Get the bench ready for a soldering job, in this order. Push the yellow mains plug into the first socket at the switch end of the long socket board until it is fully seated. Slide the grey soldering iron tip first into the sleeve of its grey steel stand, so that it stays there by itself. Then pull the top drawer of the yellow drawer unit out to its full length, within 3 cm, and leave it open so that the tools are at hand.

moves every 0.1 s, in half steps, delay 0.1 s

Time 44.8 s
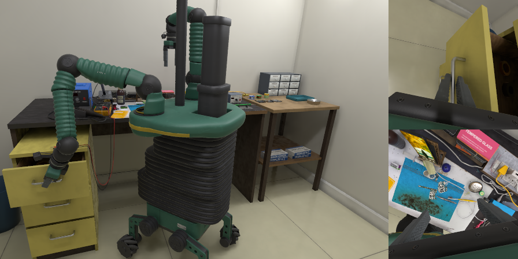C519 R464539667500600500550500587110e504470600 L347653481444579525487462592015e380529500

L538496390
L538496390
L538496390
L538496388
L536496390
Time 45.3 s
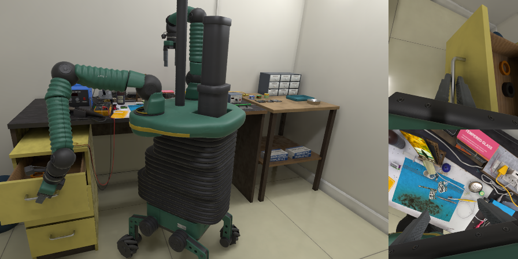C519 R464539667500600500550500587110e504470600 L357653454444579525487462591015e383535482

L534496395
L526496416
L520496437
L513496454
L511496462
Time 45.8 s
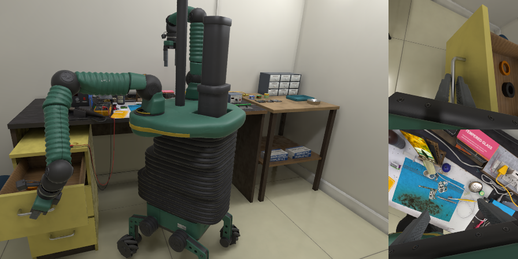C519 R464539667500600500550500587110e504470600 L364653433444579525486462591015e390540467

L505496474
hold
hold
hold
hold
L498496493495502503515
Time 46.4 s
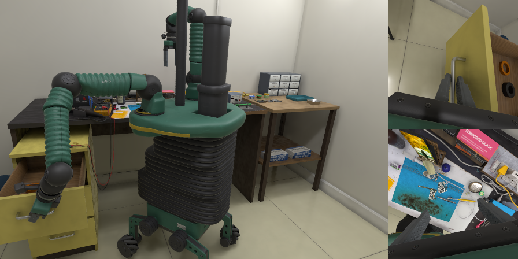C519 R464539667500600500550500587110e504470600 L366653430444579525487462591015e392542465

L500492494
L514476494
L530454490
L544434484e513462491
L553428482e515460492
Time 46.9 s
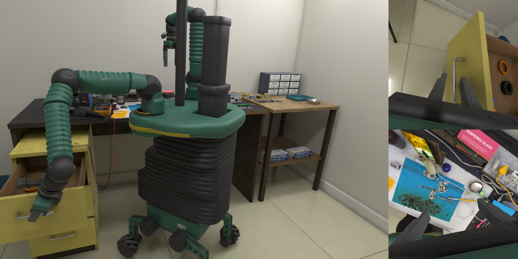C519 R464538667500600500550500587110e504470600 L369647428443579523488464592030e393538464

L547434482e515466492
L535450487e512474493
L521472493e508488494
L509488498
hold
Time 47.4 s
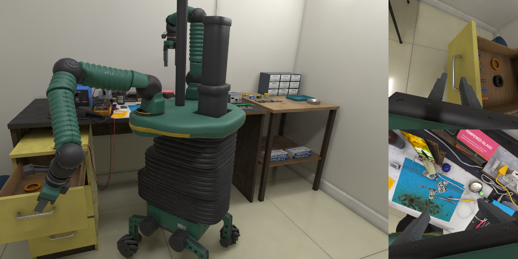C519 R464539667500600500550500587110e504470600 L378635424443579523488464592030e396530463

hold
hold
hold
hold
hold
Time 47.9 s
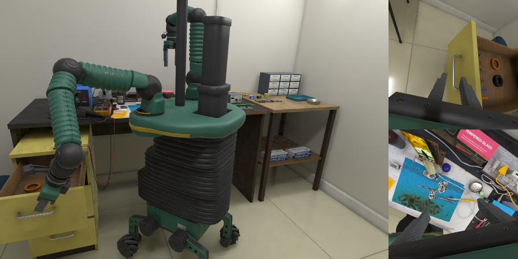C519 R464539667500600500550500587110e504470600 L378635424443579524488464592030e396530463

hold
hold
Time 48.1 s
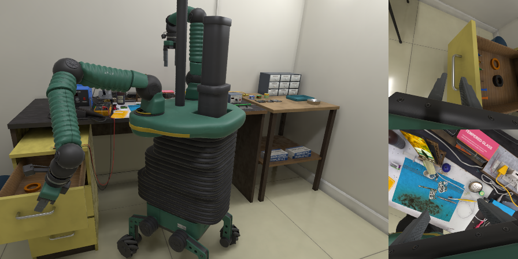C519 R464539667500600500550500587110e504470600 L378635424443579524488464592030e396530463

hold
hold
hold
hold
hold
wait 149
done
